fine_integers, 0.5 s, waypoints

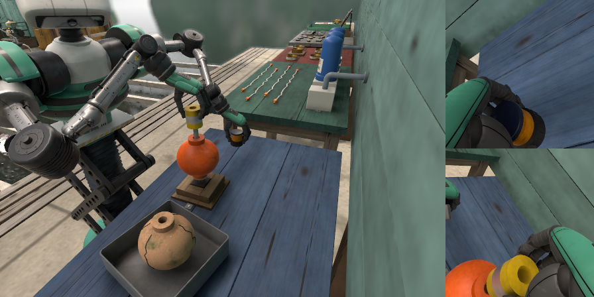R 427 79 1028, 1 3 -100, 81 58 3, 41, tips 15 17 124, 21 74 126, 4 72 126, -12 65 122, -28 67 109. L 439 330 810, 0 0 -100, -94 -33 0, 42, tips 15 -19 124, 21 -77 125, 4 -76 126, -12 -69 121, -27 -72 109. Base. Camera 868 -473 1335, -45 72 -53, 86 51 -3
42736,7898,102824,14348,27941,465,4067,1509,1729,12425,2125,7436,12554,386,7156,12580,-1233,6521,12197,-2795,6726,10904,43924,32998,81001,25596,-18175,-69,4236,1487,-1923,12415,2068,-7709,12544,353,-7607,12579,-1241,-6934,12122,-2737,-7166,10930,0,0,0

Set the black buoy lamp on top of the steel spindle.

42662,7865,98265,14352,27943,472,2621,1700,4617,11644,2025,5688,12156,465,5963,12193,-1236,6572,12200,-2788,6766,10902,43920,32978,81034,25598,-18178,-71,2773,1749,-5409,11314,1989,-5538,12043,442,-6208,12169,-1244,-6928,12125,-2732,-7151,10928,1,-11,-1
